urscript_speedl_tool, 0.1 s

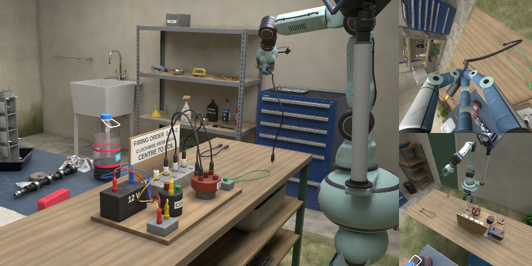R 307 178 1946, 12 75 65, -44 62 -64, 0, tips 0 -14 148, 5 2 149, -5 2 149. Base. Camera 1491, 1 24 97, 100 -3 0

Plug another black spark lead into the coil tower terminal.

speedl(in_tool([0.005, 0.092, -0.111, 0.20, -0.28, -0.89]), a=5)
rq_move(213)
set_thumb([0.000, 0.000, 0.000])
set_index([0.000, 0.000, 0.000])
set_middle([0.000, 0.000, 0.000])
set_base([0.000, 0.000, 0.00])
